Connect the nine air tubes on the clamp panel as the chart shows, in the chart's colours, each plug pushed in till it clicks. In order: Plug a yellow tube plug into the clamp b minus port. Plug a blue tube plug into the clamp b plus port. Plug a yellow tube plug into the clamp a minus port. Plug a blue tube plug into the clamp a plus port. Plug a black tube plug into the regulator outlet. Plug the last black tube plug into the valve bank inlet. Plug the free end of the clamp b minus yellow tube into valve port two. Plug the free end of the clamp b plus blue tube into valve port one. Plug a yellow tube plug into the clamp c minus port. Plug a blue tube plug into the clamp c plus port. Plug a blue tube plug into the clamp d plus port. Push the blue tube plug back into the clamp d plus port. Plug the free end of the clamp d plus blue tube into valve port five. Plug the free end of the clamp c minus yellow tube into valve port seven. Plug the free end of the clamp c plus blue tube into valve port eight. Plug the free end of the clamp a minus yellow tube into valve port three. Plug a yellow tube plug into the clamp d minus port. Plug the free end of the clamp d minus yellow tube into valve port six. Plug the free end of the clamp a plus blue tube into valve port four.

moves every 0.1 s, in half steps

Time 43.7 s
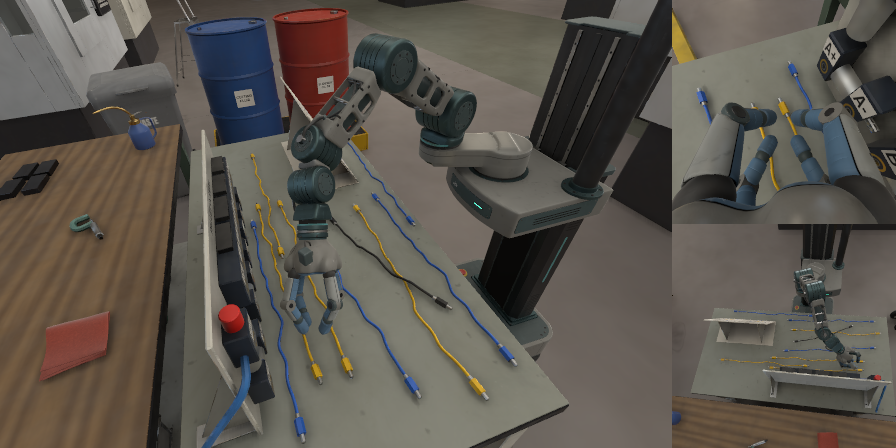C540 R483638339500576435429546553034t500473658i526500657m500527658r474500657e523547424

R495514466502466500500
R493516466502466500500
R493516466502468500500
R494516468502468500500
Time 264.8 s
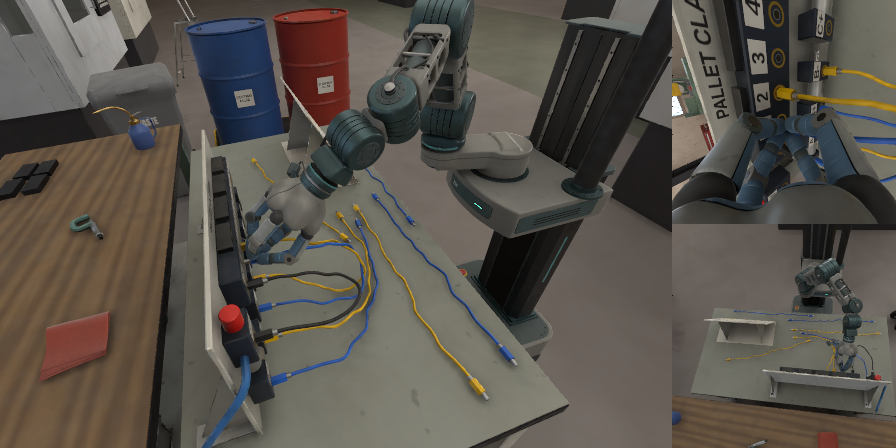C540 R460603355430569480566551445005t500491656i514500655m500515654r493500657e546532418

R486496497499500506500
R484496499
R482496496498500502500
R481496494498500498500
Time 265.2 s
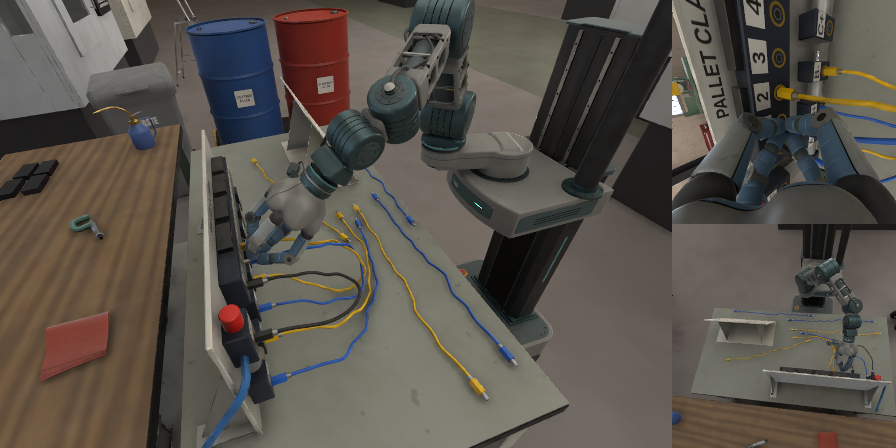C540 R460603355431569480567551446005t500491656i514500655m500515654r493500657e546532418

R483496494
R484498497497502505500
R490500500
R494498501
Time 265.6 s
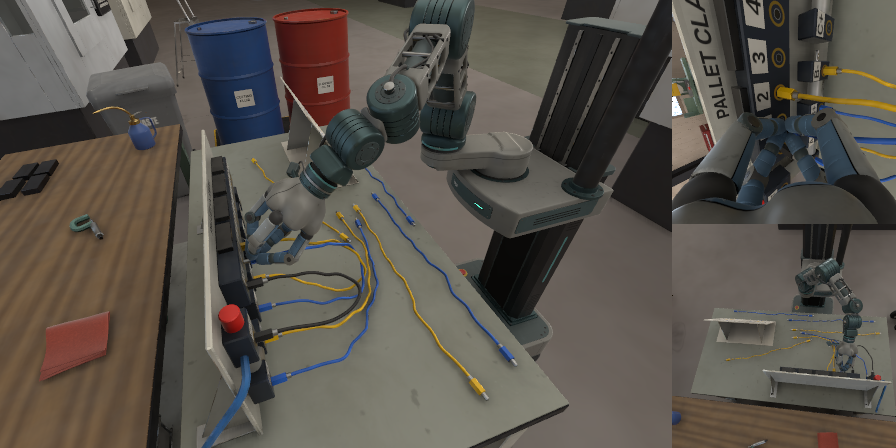C540 R460603355430569481566551445005t500491656i514500655m500515654r493500657e546532417

R494498501
hold
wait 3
R496498501
R500498502
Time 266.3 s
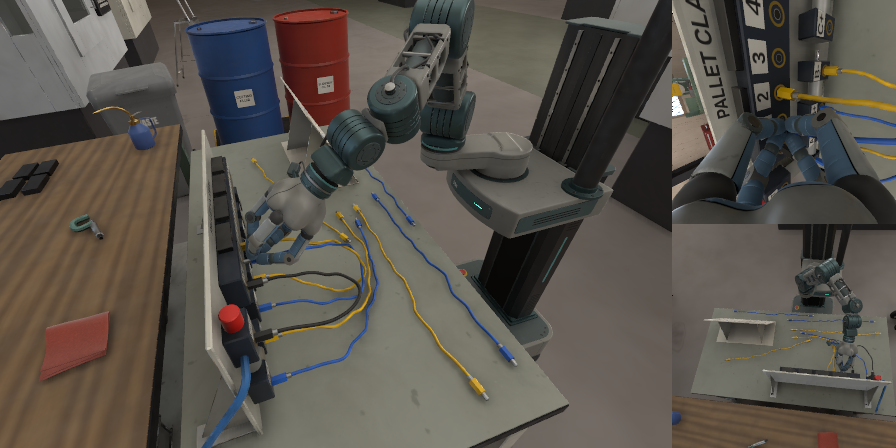C540 R460603355430568480566552445005t500491656i514500655m500516654r493500657e546532418

R504498503500500502500
R505498503
R506500501
hold
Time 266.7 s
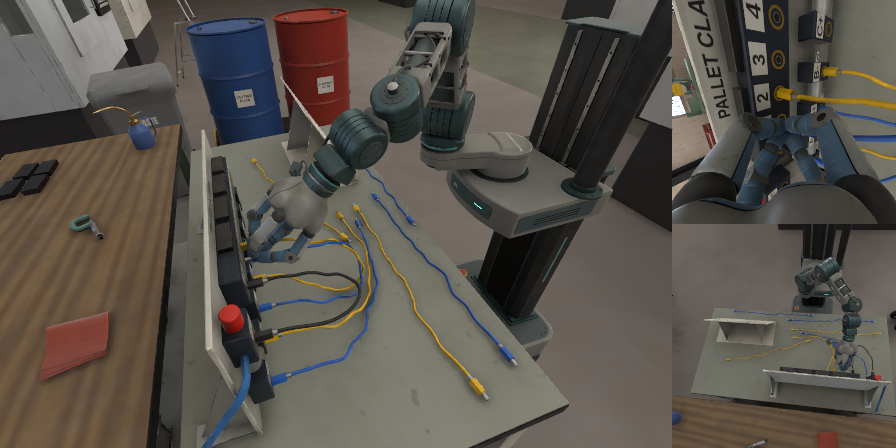C540 R460603355429568480565552445006t500491656i514500655m500516654r493500657e547531418

hold
hold
hold
hold
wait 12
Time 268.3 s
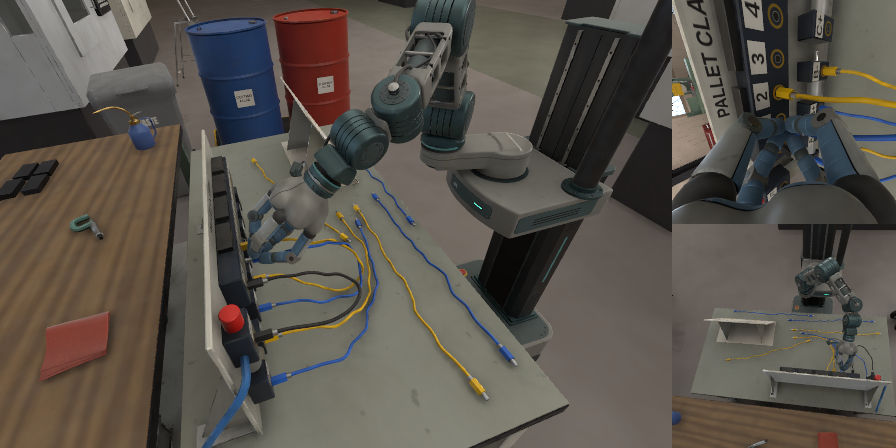C540 R461603355429568480565552445006t500491657i514500655m500516655r493500657e547531418

hold
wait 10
R502500502
R505500503
R507500504
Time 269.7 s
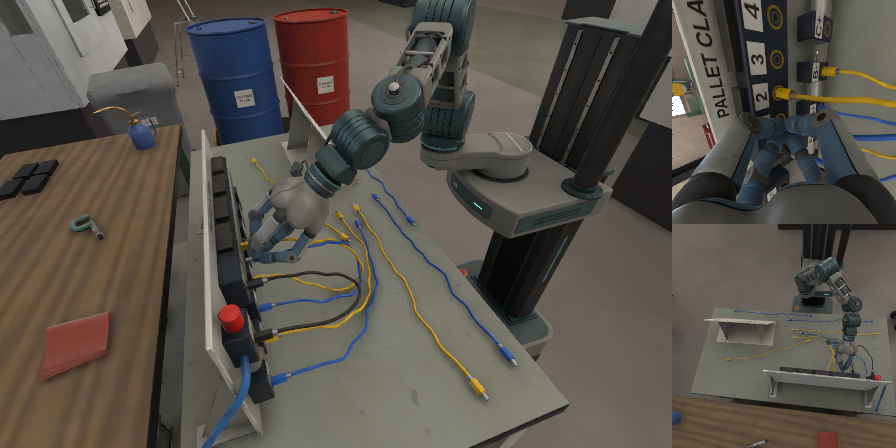C540 R461603355429568480565552445006t500491657i514500655m500516655r493500657e547531419

R508500502
hold
hold
hold
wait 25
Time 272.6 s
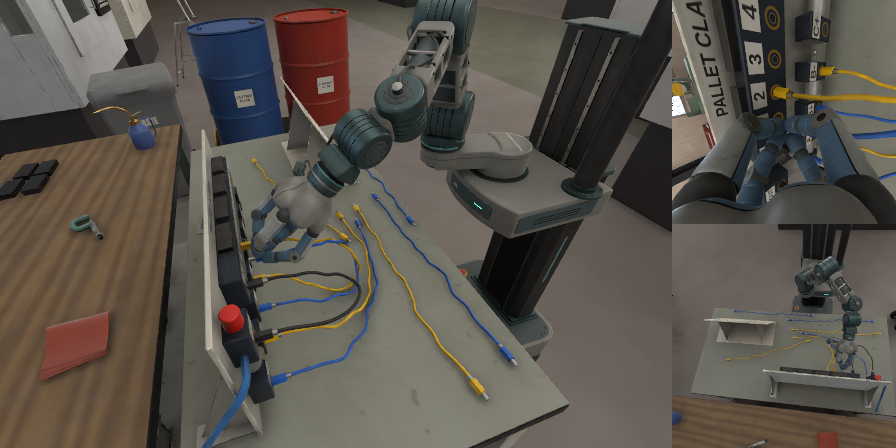C540 R462603356429568480565552445006t500491657i514500655m500516655r493500657e547531419

R500500500501500494500
R500500500502500488500
R500502500503500486500
R500502502505500487500
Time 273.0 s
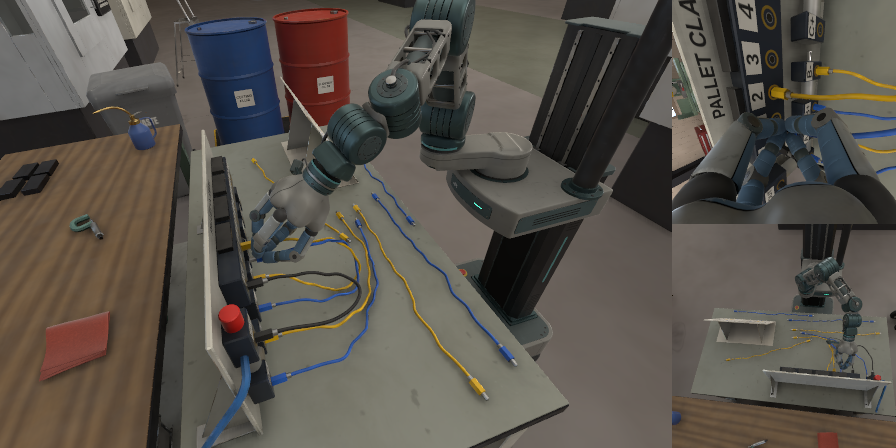C540 R462603356434572481568549446006t500491656i514500655m500516655r493500657e546531419

R500502500505500487500
R498500500503500486500
R500502500503500486500
R500502502502500488500
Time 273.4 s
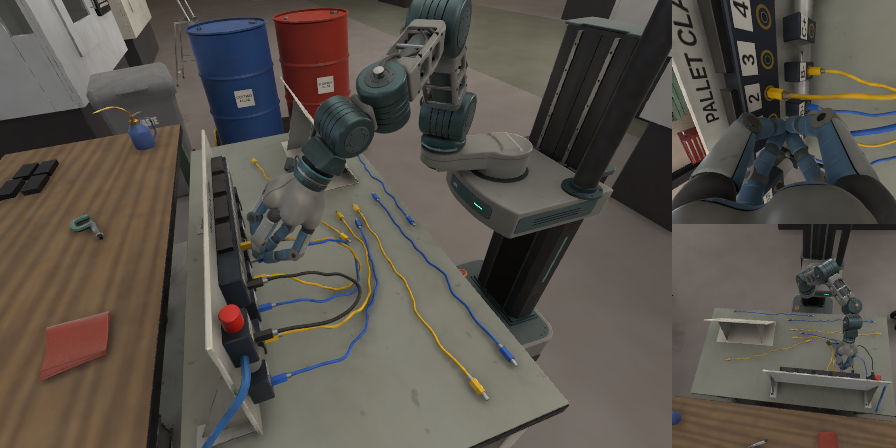C540 R462604356441579483573543447006t500491656i514500655m500516655r493500657e544531418

hold
R500500500501500496500
hold
hold
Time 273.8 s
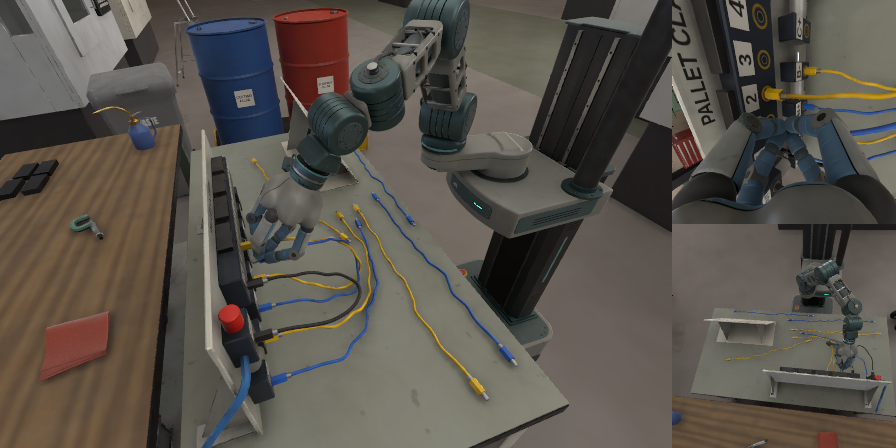C540 R462604356444581484575541447006t500491656i514500655m500516655r493500657e544532417

hold
hold
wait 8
R489498496
R479498494
